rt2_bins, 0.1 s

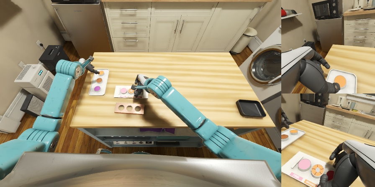R 478 45 40, 0 48 -88, 100 -1 0, 28, tips 16 17 107, 16 77 108, 6 43 74. L 594 286 59, 36 -38 -85, -73 -68 0, 29, tips 15 -17 124, 15 -77 125, 6 -44 74. Camera 122 2 556, 53 2 -85, 3 -100 0

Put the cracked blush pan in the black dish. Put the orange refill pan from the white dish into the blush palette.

0 128 133 124 128 128 128 180 128 128 128 128 128 128 128 128 128 130 125 124 128 128 128 179 128 128 128 128 128 128 128 128 128
